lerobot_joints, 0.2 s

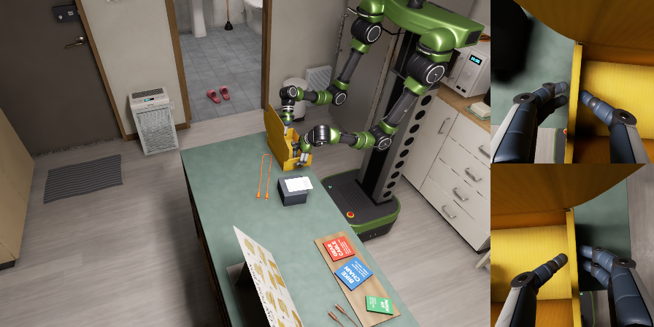R joints -6 13 101 37 -90 97, 606 -107 892, 34 -1 -94, -1 -100 1, 15, tips 0 -15 145, 12 18 146, -12 16 147. L joints -3 13 100 39 -92 93, 609 123 891, 34 -1 -94, -3 -100 0, 15, tips 0 18 145, 12 -14 147, -12 -14 146. Torso joints 613. Base. Camera 1244 1210 2064, -23 -69 -69, -94 33 -2
{"right_j1.pos": -5.8, "right_j2.pos": 13.0, "right_j3.pos": 101.2, "right_j4.pos": 37.2, "right_j5.pos": -89.8, "right_j6.pos": 97.0, "right_grip.pos": 12, "right_thumb_x.pos": 0.0, "right_thumb_y.pos": -15.4, "right_thumb_z.pos": 145.0, "right_index_x.pos": 11.5, "right_index_y.pos": 17.6, "right_index_z.pos": 145.5, "right_middle_x.pos": -11.5, "right_middle_y.pos": 16.4, "right_middle_z.pos": 146.5, "left_j1.pos": -3.2, "left_j2.pos": 13.4, "left_j3.pos": 100.3, "left_j4.pos": 39.3, "left_j5.pos": -91.9, "left_j6.pos": 93.5, "left_grip.pos": 12, "left_thumb_x.pos": 0.0, "left_thumb_y.pos": 18.1, "left_thumb_z.pos": 144.7, "left_index_x.pos": 11.5, "left_index_y.pos": -14.5, "left_index_z.pos": 146.6, "left_middle_x.pos": -11.5, "left_middle_y.pos": -14.1, "left_middle_z.pos": 145.9, "t1.pos": 612.7, "forward.pos": 0.0, "left.pos": 0.0, "turn_left.pos": 0.0}

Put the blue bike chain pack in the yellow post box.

{"right_j1.pos": -5.8, "right_j2.pos": 13.0, "right_j3.pos": 101.2, "right_j4.pos": 37.2, "right_j5.pos": -89.8, "right_j6.pos": 97.0, "right_grip.pos": 25, "right_thumb_x.pos": 0.0, "right_thumb_y.pos": -24.8, "right_thumb_z.pos": 145.2, "right_index_x.pos": 11.5, "right_index_y.pos": 23.6, "right_index_z.pos": 146.5, "right_middle_x.pos": -11.5, "right_middle_y.pos": 24.6, "right_middle_z.pos": 146.7, "left_j1.pos": -3.2, "left_j2.pos": 13.4, "left_j3.pos": 100.3, "left_j4.pos": 39.3, "left_j5.pos": -91.9, "left_j6.pos": 93.5, "left_grip.pos": 26, "left_thumb_x.pos": 0.0, "left_thumb_y.pos": 26.0, "left_thumb_z.pos": 144.9, "left_index_x.pos": 11.5, "left_index_y.pos": -23.9, "left_index_z.pos": 145.9, "left_middle_x.pos": -11.5, "left_middle_y.pos": -23.9, "left_middle_z.pos": 146.1, "t1.pos": 612.7, "forward.pos": 0.0, "left.pos": -0.1, "turn_left.pos": 0.0}
